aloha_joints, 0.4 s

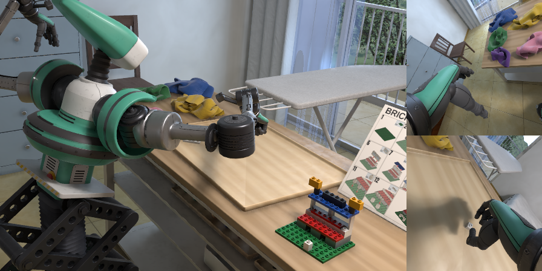R joints 130 72 -108 115 82 -56 26, 566 -247 48, -1 0 -100, 94 34 -1, 15, tips 17 26 106, 17 68 108, 6 44 74, -10 41 66, -21 39 59. L joints 115 132 -32 122 111 -111 21, 197 471 289, -2 0 -100, -90 -43 2, 96, tips 15 12 123, 21 -106 124, 4 -106 125, -13 -107 122, -28 -104 102. Torso joints 112. Base. Camera -658 -1230 719, 66 65 -39, 72 -70 5
[2.007, 2.298, -0.554, 2.138, 1.934, -1.930, 0.373, 1.00, 0.015, 0.012, 0.123, 0.021, -0.106, 0.124, 0.004, -0.106, 0.125, -0.013, -0.107, 0.122, -0.028, -0.104, 0.102, 2.269, 1.265, -1.893, 2.004, 1.429, -0.973, 0.459, 0.16, 0.017, 0.026, 0.106, 0.017, 0.068, 0.108, 0.006, 0.044, 0.074, -0.010, 0.041, 0.066, -0.021, 0.039, 0.059, 0.112, 0.000, 0.000, 0.000]

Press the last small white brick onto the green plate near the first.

[2.006, 2.298, -0.552, 2.136, 1.934, -1.931, 0.373, 1.00, 0.015, 0.012, 0.123, 0.021, -0.106, 0.124, 0.004, -0.106, 0.125, -0.013, -0.107, 0.122, -0.028, -0.104, 0.102, 2.267, 1.261, -1.927, 2.007, 1.397, -0.934, 0.480, 0.16, 0.017, 0.026, 0.106, 0.018, 0.068, 0.108, 0.006, 0.044, 0.074, -0.010, 0.041, 0.065, -0.021, 0.039, 0.059, 0.112, 0.000, 0.000, 0.000]
